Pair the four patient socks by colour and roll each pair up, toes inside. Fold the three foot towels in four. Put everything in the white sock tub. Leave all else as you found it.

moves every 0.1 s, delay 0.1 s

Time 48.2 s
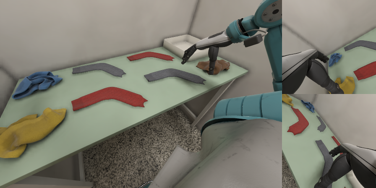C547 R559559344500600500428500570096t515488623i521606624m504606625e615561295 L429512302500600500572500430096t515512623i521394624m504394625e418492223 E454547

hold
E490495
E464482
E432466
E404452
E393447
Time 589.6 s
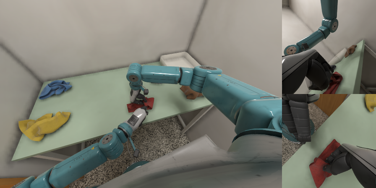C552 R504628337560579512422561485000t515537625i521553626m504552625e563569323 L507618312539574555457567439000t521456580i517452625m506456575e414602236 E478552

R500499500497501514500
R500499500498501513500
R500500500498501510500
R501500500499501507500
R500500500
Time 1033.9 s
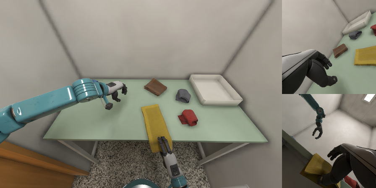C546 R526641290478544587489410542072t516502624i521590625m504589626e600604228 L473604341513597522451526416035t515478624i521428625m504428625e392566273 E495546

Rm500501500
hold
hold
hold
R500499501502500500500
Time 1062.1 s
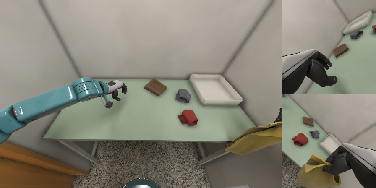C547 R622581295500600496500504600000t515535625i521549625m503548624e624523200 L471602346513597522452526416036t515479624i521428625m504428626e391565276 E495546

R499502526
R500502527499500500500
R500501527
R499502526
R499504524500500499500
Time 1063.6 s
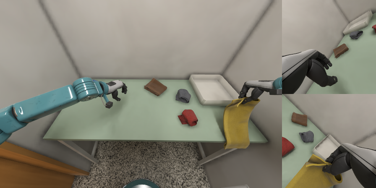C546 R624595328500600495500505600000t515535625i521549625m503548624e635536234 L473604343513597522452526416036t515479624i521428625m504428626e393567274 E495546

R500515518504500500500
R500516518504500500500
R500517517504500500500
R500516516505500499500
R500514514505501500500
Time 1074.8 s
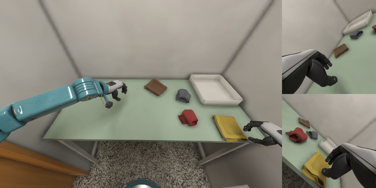C546 R623615294500595531500469595023t515528624i521566625m504566625e614569185 L473604343513597523452526416036t515479624i521428625m504428626e392566274 E495546

R489487513498497504500e502514512 L492494506501494499500
R485484516497497506500e504517519 L489492509502492499500
R482481519496496507500e511510524 L487491510503491499500
R480480521496496508500 L486490510504490499500
R478480522496496509500 L486490511503489499500
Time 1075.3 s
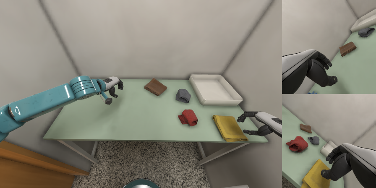C546 R614606305489596526497474596032t515523624i521570625m504570625e615573197 L466598350511595528464530412036t515479624i521428625m504428626e390565276 E495546

R478482521496496509500 L486491511503489499500
R478485520496496509500 L487492510503490499500
R478487520496496510500 L487493510503491499500
R477490519496496510500 L488493510504491500500
R477493518496497510500 L489495509504491500500
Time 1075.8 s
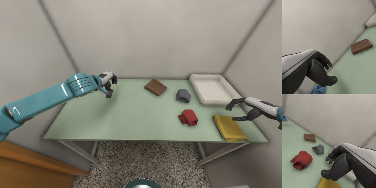C547 R602598315471594517494481598032t515523624i521570625m504570625e624569212 L459594356507593535482536408036t515479624i521428625m504428626e390565275 E495546

R477496517496497511500 L490495509503491500500
R476497517496497511500 L490495509503491500500
R476498517496497511500 L490496509503491500500
R475499517496497512500e508485526 L489497509503491500500
R474499516496497512500e507483526 L490496509503492500500
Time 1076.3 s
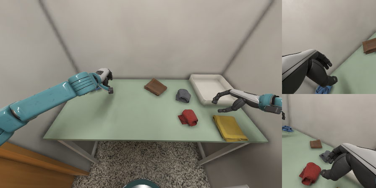C547 R588595324453588507491487599032t515523624i521570625m504570625e629564225 L453591361501591541497541409036t515479624i521428625m504428626e392566276 E495546

R474499516496497512500e506483526 L490496509503492501500
R474499516496497513500e505481527 L491496508503492501500
R474500515496497513500 L491497508503492500500
R478500513497498512500 L492497507503493500500
R482500511497499510500e498500518 L493498506502494500500
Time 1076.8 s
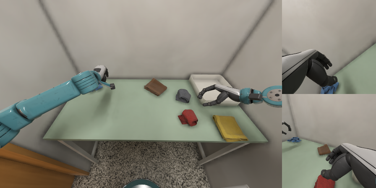C546 R575596328434575498488492599032t515523624i521570625m504570625e634555236 L449591363495589545509546412036t515479624i521428625m504428626e395569275 E495546

R482501510497499510500e493522514 L494498506502495500500
R477502511496498512500 L494498507502495500500
R472502512496497514500 L493499507503494501500
R470501513496497514500 L492499508503493501500
R470501513495498514500 L493499507503493501500
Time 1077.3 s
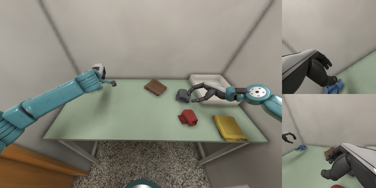C546 R563596334419558490486496599032t515523624i521570625m504570625e629566245 L446590366489587548518550415036t515479624i521428625m504428626e398570276 E495546

R472501511495498514500 L494499507503494500500
R475502509496499513500 L494499506502495500500
R481502507497499510500 L495499505502496501500
R487501504498499506500 L498500503
R494500501499500503500
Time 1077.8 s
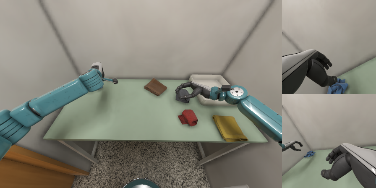C546 R550596339409539484483500598032t515523624i521570625m504570625e620580253 L443589370484585551525553419036t515479624i521428625m504428626e400570278 E495546

L499500500500499500500
hold
hold
hold
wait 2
L501503500e502508499
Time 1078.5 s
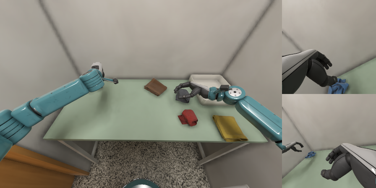C546 R549596339409537484483500599032t515523624i521570625m504570625e619582254 L442589370483585551526553420036t515479624i521428625m504428626e401571278 E495546

R500499501e503502502 L500506500e505520497
Re505503502 L500511500e507529497
Re506505502 L500513501e508533497
Re506506502 L500516501e509535497
Re507507502 L500518500500500500500e509537498
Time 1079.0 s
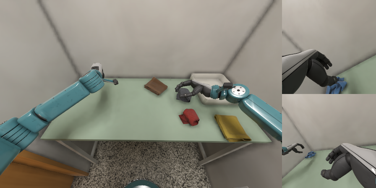C546 R550590343409538484483500599032t515523624i521570625m504570625e622577258 L444589373483585550526553419036t515479624i521428625m504428626e405575280 E495546

Re508508503 L500519500e509538498
R500499500e508509503 L500521500e509539499
Re508508503 L500521500500500500500e510538499
Re507508503 L500521500e511538499
Re506508503 L501519500e511536499
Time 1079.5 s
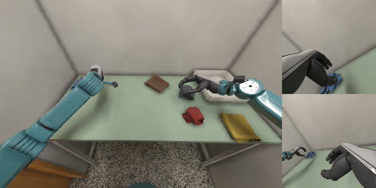C546 R551578338409538483482501598032t515523624i521570625m504570625e627569255 L444587367483585550527553419036t515479624i521428625m504428626e410583273 E495546

Re506508503 L501518500e512534499
R500500500e505506503 L500515500e512530499
Re504505502 L500513500e512527498
R500501500e503504502 L500510500e513522497
Re501504501 L500506500e513518497
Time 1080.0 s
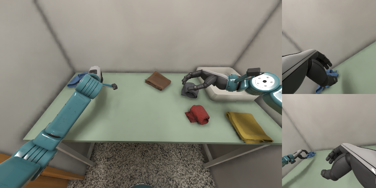C547 R553572330409538484483500599032t515523624i521570625m504570625e631566249 L446590361484585550526553419036t515479624i521428625m504428626e418594266 E495546

L500502499e513513496
Le509507497
hold
hold
L497501503t500501500i500499500m500499500
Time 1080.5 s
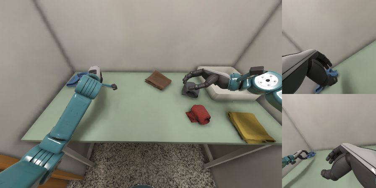C546 R549570335409538483482500598032t515523624i521570625m504570625e628565255 L442588364483585550527553420036t515479624i521428625m504428626e420598268 E495546

L492501507499501500500t500507500i500493500m500493500
L487502511497502499500t500510500i500490500m500490500
L483503514496503498500
L480504517495503498500
L479505519495503498500
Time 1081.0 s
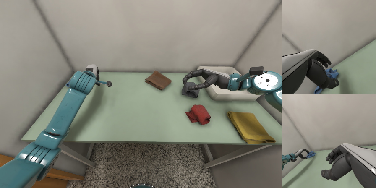C546 R549570335409537483482500598032t515523624i521570625m504570625e628565255 L436589369486587547525549416054t515488625i521419625m504418626e417595270 E495546

L479506520495503499500
L480507520494503499500
L481507521494503498500
L482508521494504498500
L482510521493504499500
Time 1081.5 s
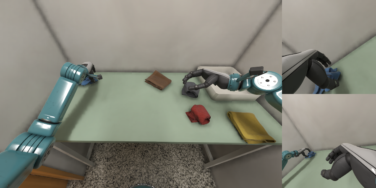C546 R549570335409537483482500598032t515523624i521570625m504570625e628565255 L426593380491592538522539410056t515488624i521418625m504418626e414588275 E495546

L482511521493503499500
L485511520493503498500
L488510518494503499500
L491508514495502499500
L494506510497501499500
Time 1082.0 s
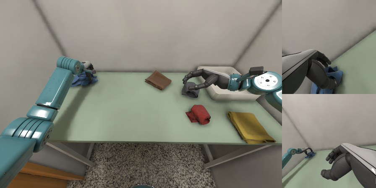C546 R549570335409538483482500598032t515523624i521570625m504570625e628565255 L418599389495596526517527405056t515488624i521418625m504417626e414578283 E495546

L496504505499501500500
hold
hold
hold
L500503500499500500500
L499507500498500500500
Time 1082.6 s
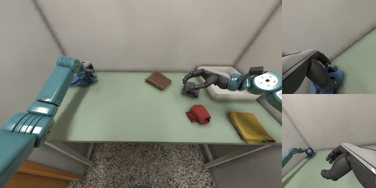C546 R549570335409538483482500598032t515523624i521570625m504570625e628565255 L417600391496597524516525404056t515488624i521418625m504417626e415575286 E495546

L499511501497500499500
L499515502496500499500
L499517503496500499500
L499516503496499499500
L499513501496499500500
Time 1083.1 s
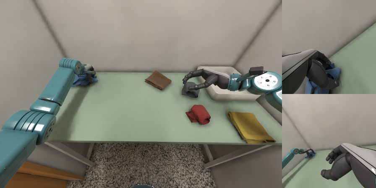C546 R549570335409537483482500598032t515523624i521570625m504570625e628565255 L416606392497598519516519403056t515488624i521418625m504417626e417574287 E495546

L499509501
L499505501499500500500
hold
L500500500
hold
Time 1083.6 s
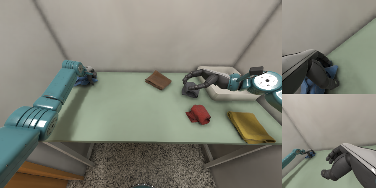C546 R549570335409538483482500598032t515523624i521570625m504570625e628565255 L416611392497599515517515403056t515488624i521418625m504417626e419571289 E495546

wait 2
L500501500
L500502500
L500503500
L500503500
hold
L500501500
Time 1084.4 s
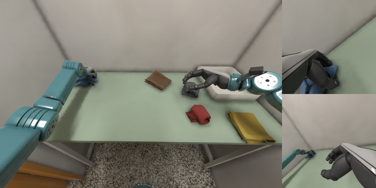C546 R549570335409537483482500598032t515523624i521570625m504570625e628565255 L416612392497599515517515403056t515488624i521418625m504417626e419572289 E495546

hold
Lt501500500
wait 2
L500501501t500495500i500505500m500505500
hold
Lt500495500i500505500m500505500
L500501500t500496500i500505500m500506500
Lt500496500i500505500m500506500
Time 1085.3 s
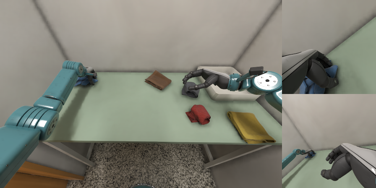C546 R549570335409537483482500598032t515523624i521570625m504570625e628566255 L416612392497599515517515403046t515484624i521423625m504423626e419571289 E495546

Lt500496500i500505500m500506500
Lt500496500i500505500m500506500
Lt500496500i500505500m500506500
L500502500t500495500i500505500m500506500
Lt500495500i500505500m500506500
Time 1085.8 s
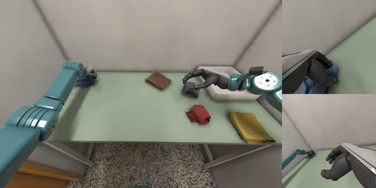C546 R549570335409537483482500598032t515523624i521570625m504570625e628565255 L416612392497599515517515403032t515479624i521432625m504432626e419572289 E495546

L500502500t500495500i500505500m500506500
Lt500495500i500505500m500506500
L500503501t500494500i500506500m500506499
Lt500494500i500506500m500507499
L500502500t500494500i500506500m500506500
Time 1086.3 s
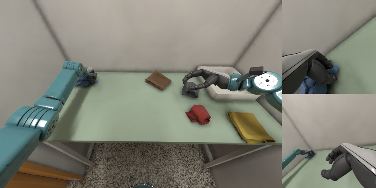C546 R549570335409538483482500598032t515523624i521570625m504570625e628566255 L416612392497599515517515403018t515473625i521439626m504441626e419572289 E495546

Lt500493500i500506500m500506500
Lt500493499i500507499m500507499
Lt500491499i500508499m500508498
L500503500t500496499i500508499m500504498
Li500508498
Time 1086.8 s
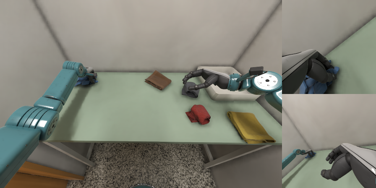C546 R549570335409537483482500598032t515523624i521570625m504570625e628566255 L416612392497599515517515403010t515470626i522446627m503445627e419572289 E495546

Lt501483495i499511496m501508496
Lt503470490i498516493m501512495
Lt504461484i497521489m502515493
hold
Lt504462483m500515492
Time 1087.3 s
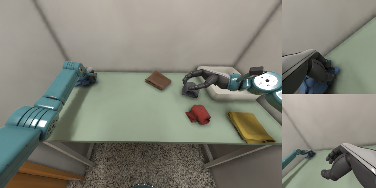C546 R549570335409537483482500598032t515523624i521570625m504570625e628566255 L416612392497599515517515403005t515468625i522450625m508447626e420572289 E495546

Li497522489m496514493
hold
L499503500
Lm499515492
hold
